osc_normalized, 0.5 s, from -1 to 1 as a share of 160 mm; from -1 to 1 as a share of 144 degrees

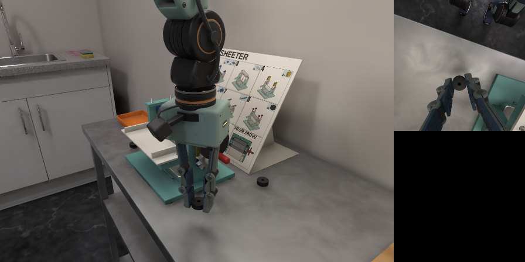R 403 -43 861, 1 1 -100, -56 83 0, 25. Base. Camera 186 -389 1171, 49 78 -40, 84 -54 -2

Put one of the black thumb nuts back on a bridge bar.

[-0.021, 0.044, 0.628, -0.003, 0.000, 0.397, 1.00, 0.000, 0.000, 0.000]
